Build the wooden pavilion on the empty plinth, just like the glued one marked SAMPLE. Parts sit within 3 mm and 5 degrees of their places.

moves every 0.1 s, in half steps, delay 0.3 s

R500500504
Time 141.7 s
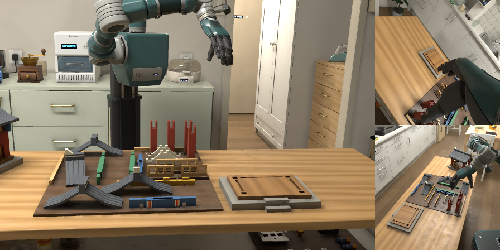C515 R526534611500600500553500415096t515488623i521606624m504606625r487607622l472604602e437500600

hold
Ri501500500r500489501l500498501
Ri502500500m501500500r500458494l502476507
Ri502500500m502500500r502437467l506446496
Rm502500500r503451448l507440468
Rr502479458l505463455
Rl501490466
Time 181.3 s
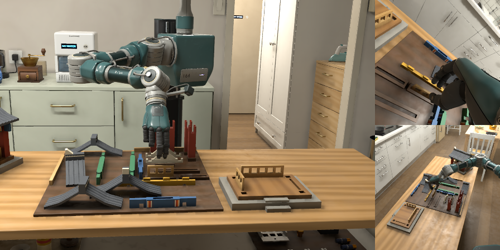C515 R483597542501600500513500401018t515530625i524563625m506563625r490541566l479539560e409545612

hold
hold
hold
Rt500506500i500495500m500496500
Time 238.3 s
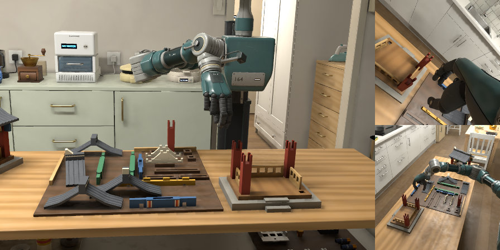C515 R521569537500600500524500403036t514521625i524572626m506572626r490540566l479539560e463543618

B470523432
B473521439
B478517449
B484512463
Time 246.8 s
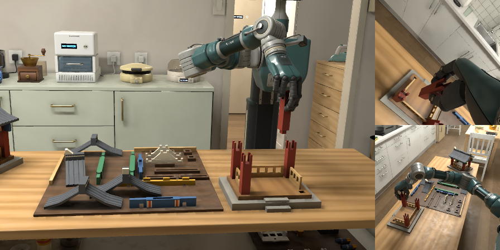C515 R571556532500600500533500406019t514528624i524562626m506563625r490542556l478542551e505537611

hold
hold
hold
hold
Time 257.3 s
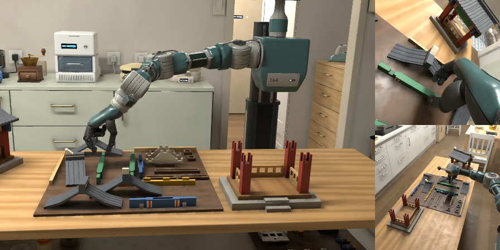C515 R435600559500600501401500487028t515525624i524568625m506569625r490540566l478539560e474545646

R500532498494500498500
R500542498496500498500
R502540500
R502534502
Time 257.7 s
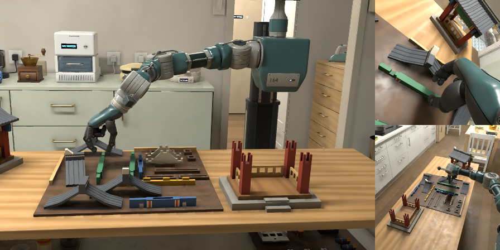C515 R435601559500600500401500487028t515525624i524568625m506569625r490540566l478539560e474545646

R502526504
R502512504
hold
R502498502
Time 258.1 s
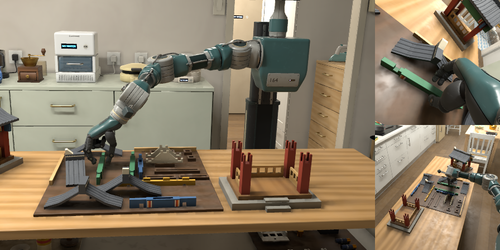C515 R434610558501600498401501487028t515525624i524568625m506569625r490540566l478539560e475548645

hold
R502498502t500502500i500497500m500497500
Rt500505500i500495500m500495500
Ri500495500m500495500
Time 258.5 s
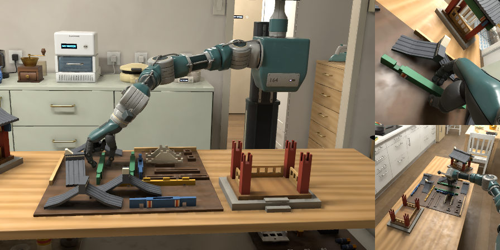C515 R434612558501600498401501487028t515525624i524568625m506569625r490540566l478539560e475549645

Rt500504500i500495500m500495500
Rt500503500i500495500m500495500
Rt500503500i500495500m500495500
Rt500504500i500494500m500495500
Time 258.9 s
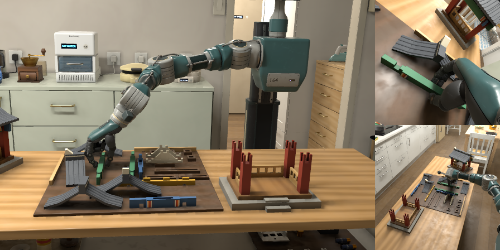C515 R434612558501600498401501487019t515530624i524563625m506564625r490540566l478539560e475549645

Rt500502499i499498499m500499499
Rt500508497i499497498m500497498r500500498l501500498
Rt501514496i499495498m500495497r500500497
R502496502t501514496i499494498r500500497l501500497
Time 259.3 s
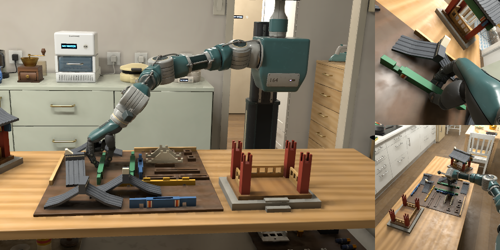C515 R434612558501600498401501487013t515531625i524559626m506559626r490540566l478539560e475549645

R502480502i499493498m499494497r500500497
R504460502m499493497r500500497l501500497
R510440503500494500500r500500497
R520426501500488500500r500500497l500500498
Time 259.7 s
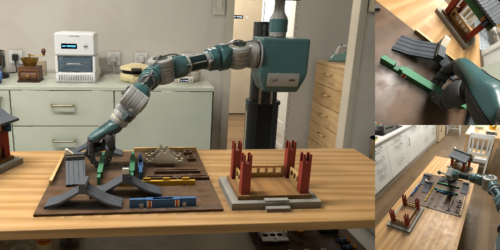C515 R434611558501600498401501487011t515533624i524559625m507559625r490540563l479539557e475549645

R536418500500480500500r500501497l500500498
R552418497500470500500
R564428496500466500500r500501498l500501498e487474523
R570438496500464500500
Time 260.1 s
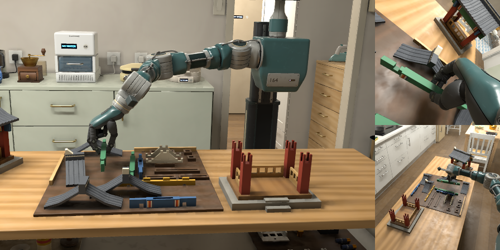C515 R437598558501600498402501481011t515533624i524559625m506559625r490540560l479539554e473545647

R576446495502464500500
R582450495502464500500r499501499l500501499
R590454492500466500500
R594458494500466500500
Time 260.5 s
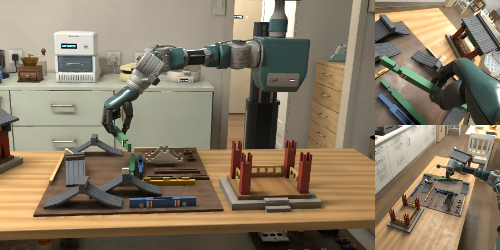C515 R448585557501600498408500461011t515533624i524559625m506559625r490541558l479540552e471540652

R598460494500468500500r500501499l500501499
R598464494502470500500
R594470494502474500500
R584474495500480500500
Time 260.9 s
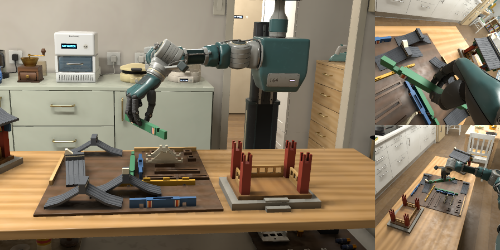C515 R469575555500600499423500436011t515533624i524559625m506559625r490542557l478541551e470539654

R572478495500484498500
R558482498500488498500
R534490500
R512496501500498500500
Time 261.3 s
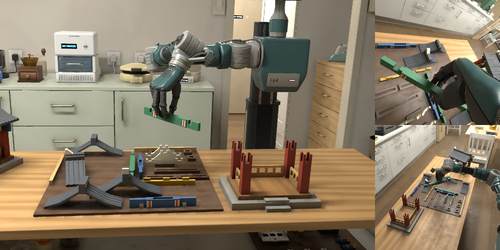C515 R488569554500600500435500424011t515533624i524559625m506559625r490543556l478542551e472539649

hold
hold
hold
hold
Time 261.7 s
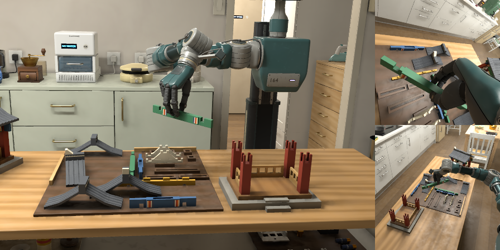C515 R493567553500600500439500421011t515533624i524559625m506559625r490543556l478542551e473539647

R525500486500496500500e507494484
R550500469498490500500e518500465
R573500451498486500500
R581504447498482500500
R585502445498480500500
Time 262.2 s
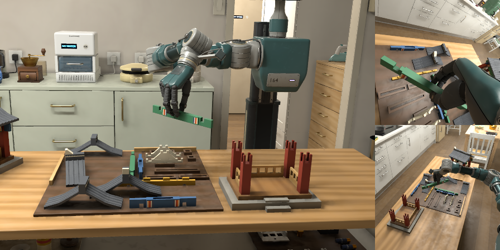C515 R495568553501600500439500421011t515533624i524559625m506559625r490543556l478542551e474539646

R585502445498478500500
R585502445498476500500
R585504445496476498500
R585504445496472498500e547502451
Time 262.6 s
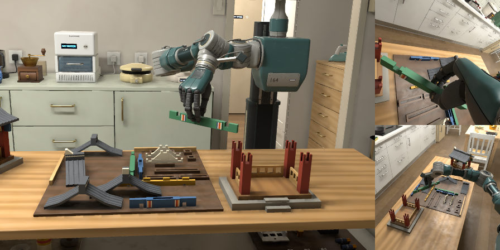C515 R511568541501600499450499414011t515533624i524559625m506559625r490543556l478542551e481541633

R585504445498470498500e549498453
R583504445498468498500
R581506447496466498500
R577508449496466500500
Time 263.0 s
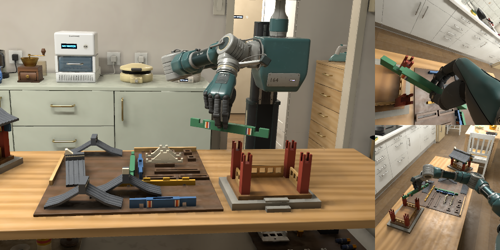C515 R528569529501600498466498406011t515533624i524559625m506559625r490543556l478542551e491542621

R571510455498466500500
R560510462500470498500t502513496i498492497m500494498
R546510471498474498500
R533516480498482500500
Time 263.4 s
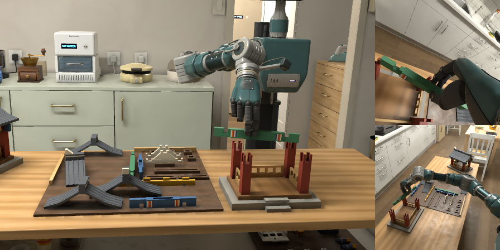C515 R543571518503600497487497401011t515533624i524559625m506559625r490543556l478542551e503542612

R521520489500488500500
R510514497500494500500
R504504502
R502498504498500500500
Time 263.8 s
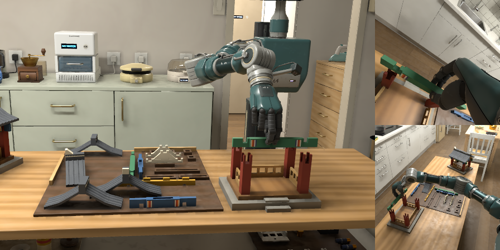C515 R555573510504600497508497400011t515533624i523559625m507559625r490543556l478542551e512544607

hold
R502498502
hold
R500500504
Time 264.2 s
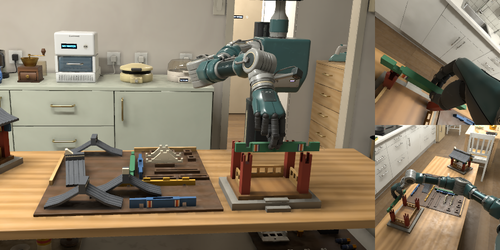C515 R557576509504600497512497401011t515532624i523559625m507559625r490543556l478542551e513545606

R500504504502498500500
R500508504
R502508504
R502508504
R502510502
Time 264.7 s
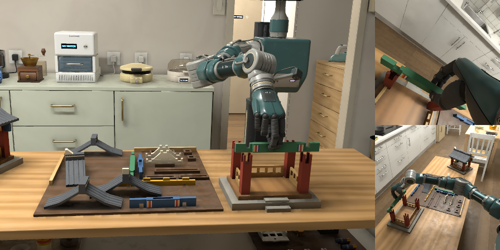C515 R557576509504600497512497401011t515532624i523559625m507559625r490543556l478542551e513545607

R502510502
R502510504
R502508504
R502508502
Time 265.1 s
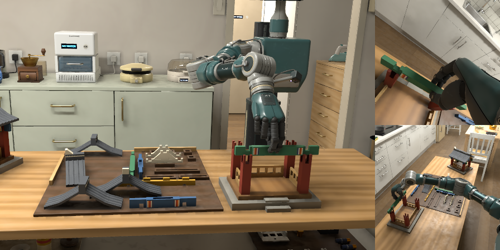C515 R557579509504600498513498401011t515532624i523559625m507559625r490543556l478542551e513546607

R502510502
R502510504
R500510504
R500508502i499493498
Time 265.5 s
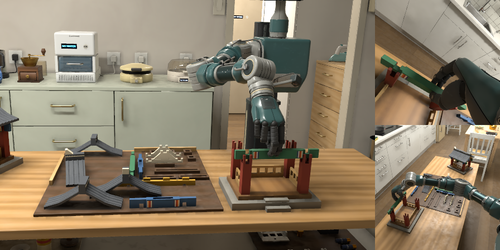C515 R557581509504600498513498401011t515532624i523559625m507559625r490543556l478542551e513547607

R502504502
hold
hold
hold
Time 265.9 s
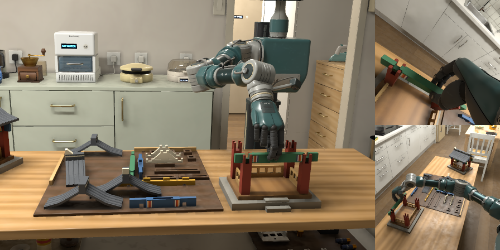C515 R557583509504600498513498401011t516532624i523559625m507559625r490543556l478542551e512548607

Rt501510497i499495498m499495498
Rt500503499i500498499m500498499
Rt500499500i500501500m500501500
Rt500499500i500501500m500502500
Rt500499500i500502500m500502500
Rt500498500i500503500m500503500
Rt500494500i500507500m500507500r500499502l500499501
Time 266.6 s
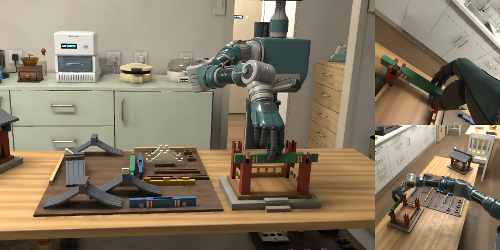C515 R557584509504600498513498401014t515531624i524560625m507560625r490543556l478542551e513548607

Rt500494500i500507500m500507500r500497503l501497503
Rt500497500r500498506l500499504
Rl501498504
R502496504r500500503l501499505
R502480502r500500502
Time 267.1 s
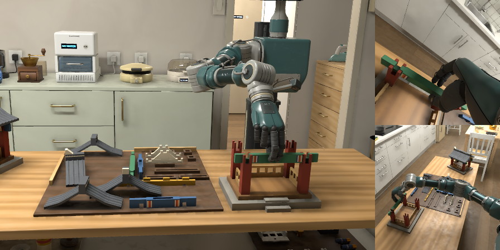C515 R557584509504600498513498401026t515526624i524566625m507567625r490541558l478541552e513548607

R500462502r500500502l500501503
R498444504500504500500r500500502l500500502e502470496
R493440508500508502500r500500502
R477452513500518502500r500500502
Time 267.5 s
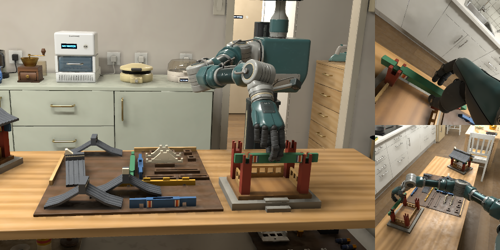C515 R557582509504600498513498401028t515525624i524568625m507568625r490540563l479539558e513548607

R463474520500530502500
R451488523502534502500
R447492525502534502500
R442492530502536502500
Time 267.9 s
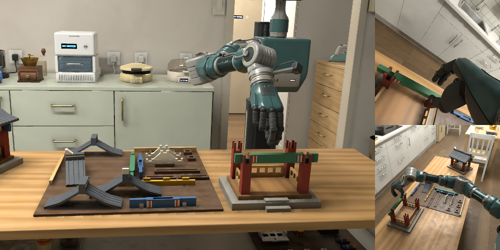C515 R554572510503600498506498400028t515525624i524568625m507569625r490540565l479539560e511542607

R438494532502536502500
R430494534502534502500
R424494537502534502500e460494531
R422494539500530502500e460490529
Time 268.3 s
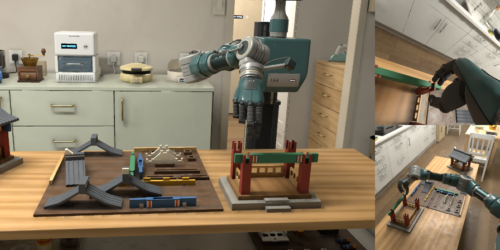C515 R543570515502600499481499402028t515525624i524568625m507569625r490540566l479539560e505541610

R426496537500526502500
R436498532502520502500
R451496525502514502500
R473498514502508502500
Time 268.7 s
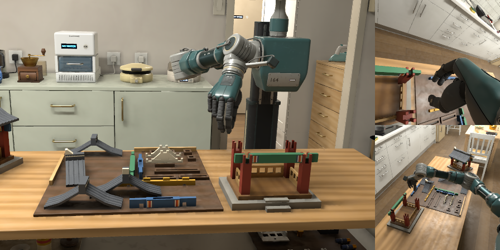C515 R527569522501600499457500410028t515525624i524568625m507569625r490540566l479539560e497540616

R492498506
R502498502500500500500
hold
B499500499
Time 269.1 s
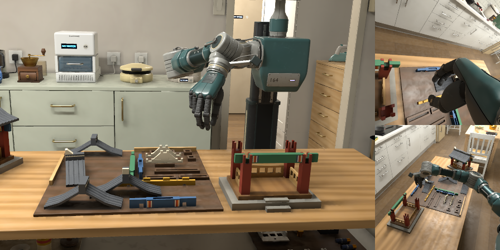C515 R516569527500600500447500415028t515525624i524568625m507569625r490540566l479539560e491540621

B496504489
B489511472
B483518454
B479523444
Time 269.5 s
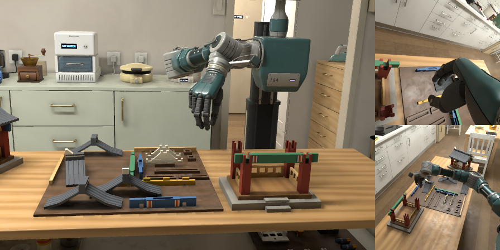C515 R516569527500600500447500415028t515525624i524568625m507569625r490540566l479539560e491540621

B479523443
B482519452
B489512469
hold
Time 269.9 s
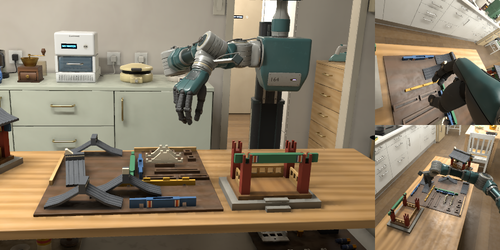C515 R502568544500600500438500422028t515525624i524568625m507569625r490540566l479539560e488540640

hold
hold
hold
hold
